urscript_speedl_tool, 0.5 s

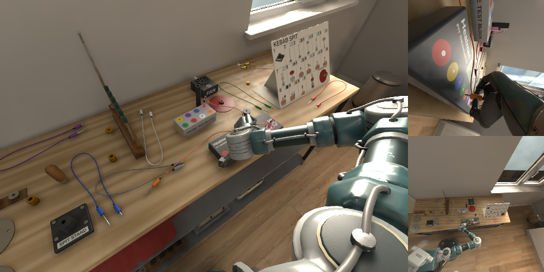R 193 534 479, 74 59 33, -41 0 91, 1, tips 17 35 106, 20 56 108, 7 45 63, -10 43 56, -22 42 50. Base. Camera 594, 0 76 66, 100 0 0

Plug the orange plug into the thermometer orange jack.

speedl(in_tool([-0.013, 0.005, 0.003, 0.00, -0.01, -0.01]), a=5)
rq_move(255)
set_thumb([0.001, -0.009, 0.006])
set_index([-0.002, 0.009, 0.005])
set_middle([0.000, 0.000, 0.000])
set_ring([0.000, 0.000, 0.000])
set_little([0.000, 0.000, 0.000])
set_base([0.000, 0.000, 0.000])
